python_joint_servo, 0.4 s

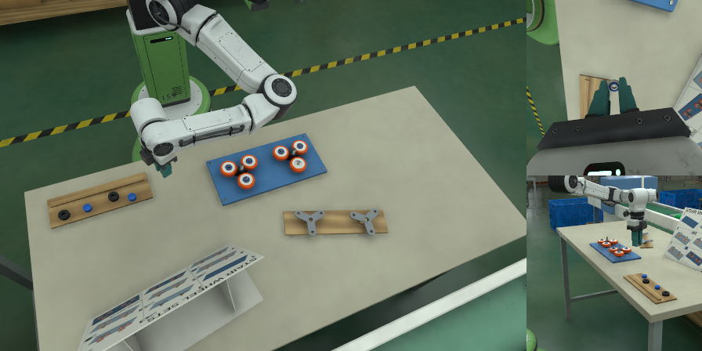R joints -36 73 91 123 -75 -98 -18, 635 -153 143, 0 0 -100, 93 37 0, 20. Torso joints 461. Base. Camera 1234 -175 1041, -45 27 -85, 39 92 8
arm.servo_j([-0.624, 1.273, 1.597, 2.139, -1.302, -1.704, -0.308])
arm.gripper.move(0.020)
torso.move(0.461)
base.move(0.000, 0.000, 0.000)

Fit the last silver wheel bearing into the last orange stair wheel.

arm.servo_j([-0.954, 1.307, 1.634, 2.187, -1.320, -1.673, -0.159])
arm.gripper.move(0.000)
